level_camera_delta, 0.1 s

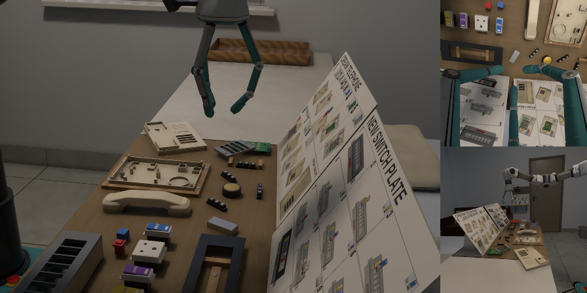R 4 266 789, -1 100 0, 52 0 85, 40, tips 0 -27 198, 22 13 198, -22 13 198. Camera 1295, 1 40 92, 100 -2 0

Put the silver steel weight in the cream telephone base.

R516503510500501499512t500495501i506503501m494503501
